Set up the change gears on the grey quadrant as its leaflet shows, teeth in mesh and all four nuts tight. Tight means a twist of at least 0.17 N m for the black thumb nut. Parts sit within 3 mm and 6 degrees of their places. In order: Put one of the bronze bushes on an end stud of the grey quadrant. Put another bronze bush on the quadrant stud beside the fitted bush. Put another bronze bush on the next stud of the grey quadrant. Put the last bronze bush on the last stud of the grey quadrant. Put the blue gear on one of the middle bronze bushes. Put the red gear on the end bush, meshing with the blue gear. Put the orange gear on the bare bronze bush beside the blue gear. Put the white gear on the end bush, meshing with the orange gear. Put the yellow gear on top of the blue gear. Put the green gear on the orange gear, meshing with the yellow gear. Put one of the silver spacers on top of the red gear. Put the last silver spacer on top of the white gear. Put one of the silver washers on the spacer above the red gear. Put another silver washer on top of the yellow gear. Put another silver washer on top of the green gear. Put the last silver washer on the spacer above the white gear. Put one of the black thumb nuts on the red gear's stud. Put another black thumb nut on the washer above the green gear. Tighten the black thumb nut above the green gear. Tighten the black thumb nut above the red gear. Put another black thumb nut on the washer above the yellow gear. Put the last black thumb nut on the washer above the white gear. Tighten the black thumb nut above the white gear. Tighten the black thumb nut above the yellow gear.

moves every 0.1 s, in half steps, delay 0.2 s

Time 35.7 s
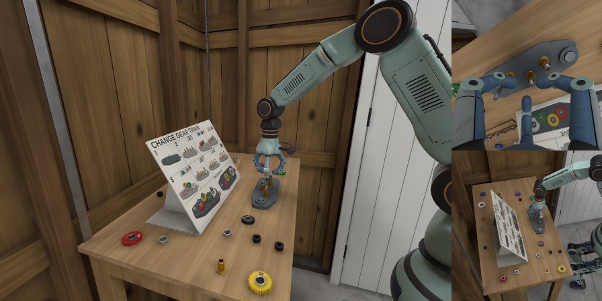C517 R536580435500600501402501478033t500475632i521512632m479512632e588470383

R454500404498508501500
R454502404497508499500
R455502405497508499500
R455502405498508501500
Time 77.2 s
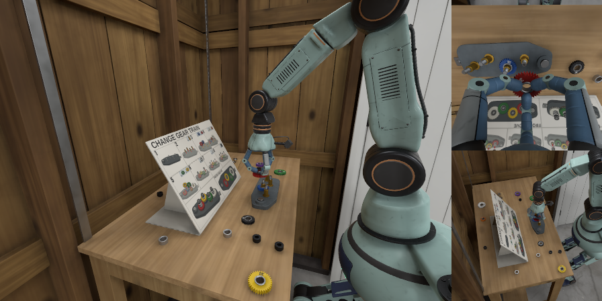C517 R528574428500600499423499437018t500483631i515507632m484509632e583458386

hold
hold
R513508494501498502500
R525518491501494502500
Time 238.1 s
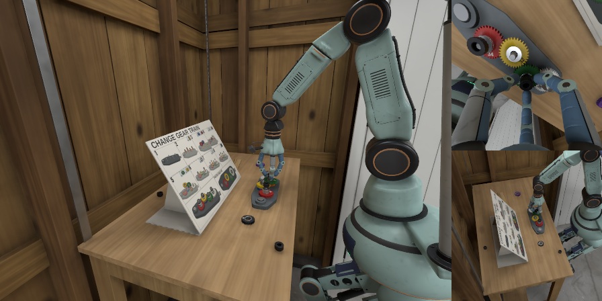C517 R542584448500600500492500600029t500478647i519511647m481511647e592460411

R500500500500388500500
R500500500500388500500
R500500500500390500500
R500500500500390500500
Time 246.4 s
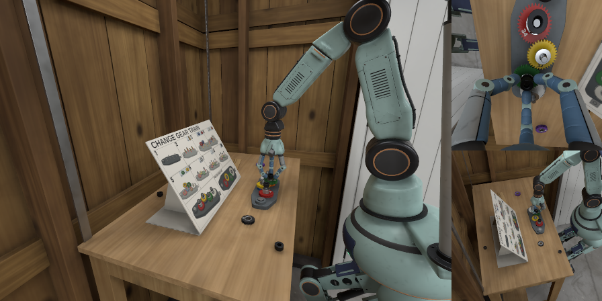C517 R542584448499600500415499553029t500478647i519511647m480511647e592460411

R500500500502388499500
R500500500500388500500
R500500500500390500500
R500500500502390499500
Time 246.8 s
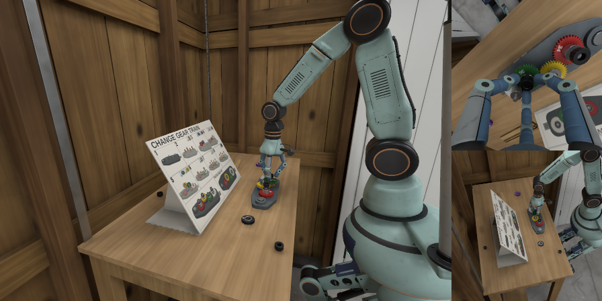C517 R542584448500600500402500482029t500478647i519511647m480511647e592460411

R500500500502390499500
R500500500500390500500
R500500500500390500500
R500500500500388500500
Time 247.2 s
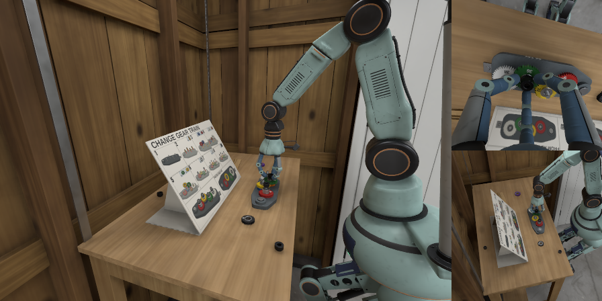C517 R542584448500600500456500410029t500478647i519511647m480511647e592460411

R500500500502388499500
R501500502502388499500
R500500500500390500500
R500500500500424500500
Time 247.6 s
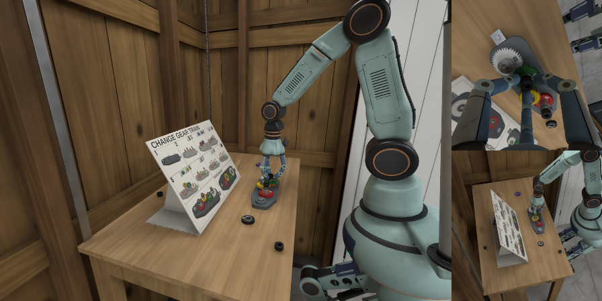C517 R542584448500600501536500407029t500478647i519511647m480511647e592460411

R500500500500470500500
hold
R500500500500500500500
Rt500503500i497498500m504498499
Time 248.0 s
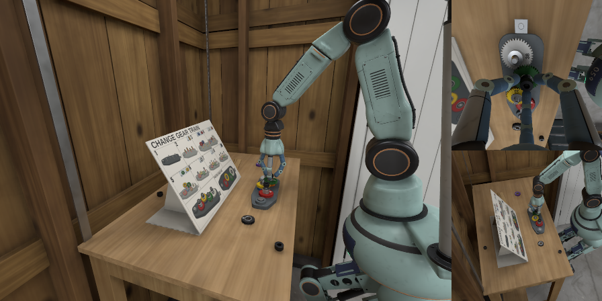C517 R542584448500600500565500424029t500478647i519511647m480511647e592460411

Rt500505500i496497500m506497499
Ri496497500
Rt500505500i496497500m505498500
R500500500500504500500t500501500i495498500m500501500
R500500500500538500500t500502499i497499499m503498499
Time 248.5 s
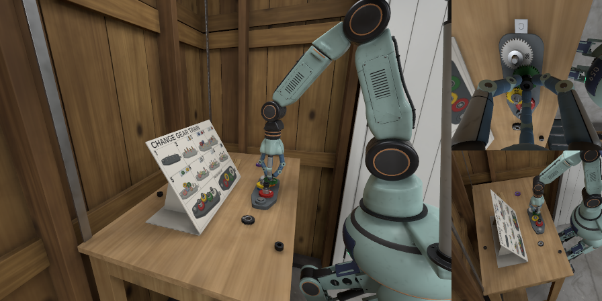C517 R542584448500600500565500424021t500482647i516509647m484509647e592460411

R500500500500580500500t500506497i492496496m508495496
R500500500500604500500t500509496i489495494m512492494
R500500500500610500500t500509496i488494493m512492493
R500500500500612500500t500510495i487494492m513491492
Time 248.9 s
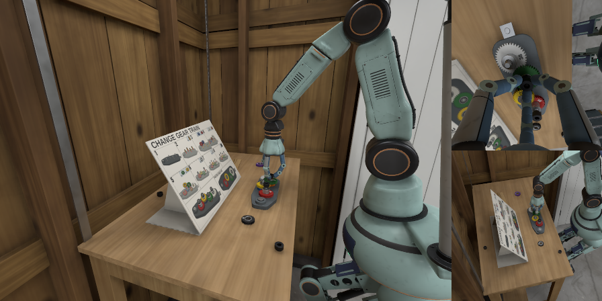C517 R542584448500600500521500402018t500483646i515508647m485509647e592460411

R500500500500612500500i486494492m513491492
R500500500500612500500
R500498500500612500500
R500498500498612501500
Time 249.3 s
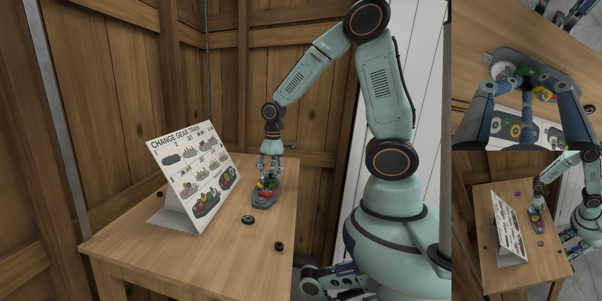C517 R542584448500600500451501413017t500484646i514508646m486509646e592460411

R499500503498612501500
R499498503500612500500
R500498500500610500500
R500500500500612500500
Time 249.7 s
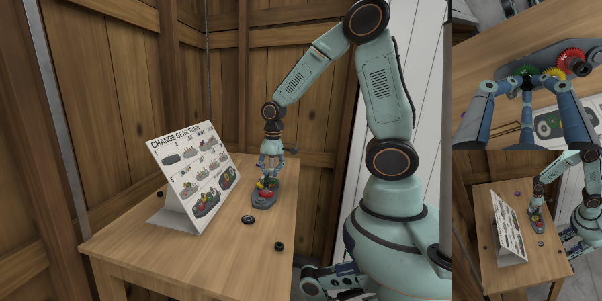C517 R542584448500600500401500489017t500484646i515508646m486509646e592460411

R501498502500612500500
R501498502500612500500m512490493
R501500502500612500500
R501498502500612500500
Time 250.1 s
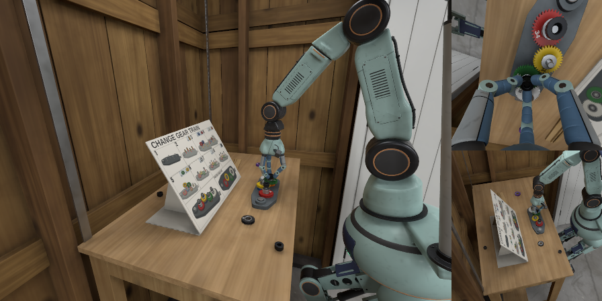C517 R542584448500600500418500558017t500484646i515508646m486509646e592460411

R501498502500612500500
R501500502500610500500
R501498502500610500500
R501498502500610500500
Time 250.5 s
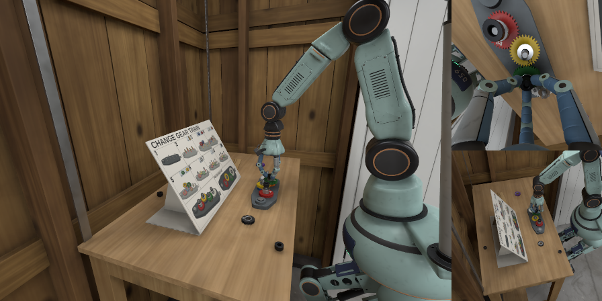C517 R542584448500600500488500599017t500483646i515507646m486508646e592460411

R500500500501612502500
R500498500501612502500i486496493m512491493
R501498502500612500500
R500500500500612500500
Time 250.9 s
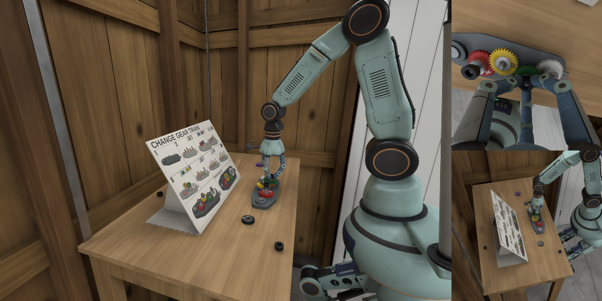C517 R542584448500600500573500569017t500483646i514508646m485508646e592460411

R500498500500610500500
R500498500500610500500
R500500500500608500500
R500498500500574500500i488494494
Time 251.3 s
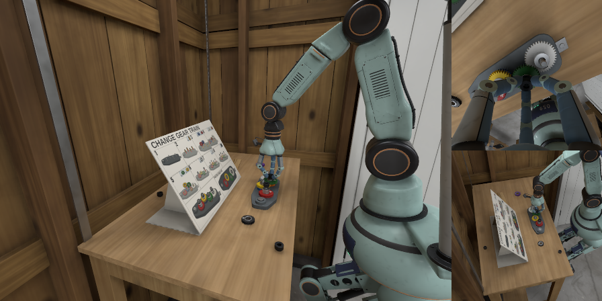C517 R542584448500600500600500492017t500483646i514508646m485508646e592460411

R500498500500532500500
Rt500509496i489494494m512492493
Rt500507497i492496496m509494495
hold
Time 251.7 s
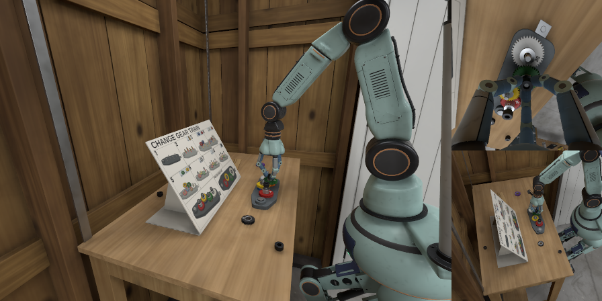C517 R542584448500600500592500460018t500483646i514508646m485508646e592460411

hold
hold
R500498500
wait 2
Rt500504498i495497498m506496497
Rt500501500i499500500m501499500
Rt500498500i501501500m498501500
Rt500496500i503502500m497502500
Ri503502499m497502499
hold
Ri502501500
